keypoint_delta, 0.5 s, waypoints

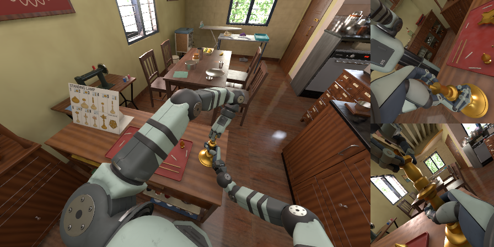R 116 591 401, -74 2 67, 67 -2 74, 0, tips 13 39 102, 18 42 105, 4 36 103, -10 38 102. L 143 481 376, 0 100 0, 63 0 78, 24, tips 12 -20 104, 21 -57 105, 5 -57 105, -9 -36 47. Base. Head 33 46. Camera 1548, 0 72 69, 100 0 0

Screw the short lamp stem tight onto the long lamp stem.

R501502499500500500500500499t506511495i498483491m500499499r500500500 L499502500449499520546500480t500505501i499491500m500491500r500502507 B500500500
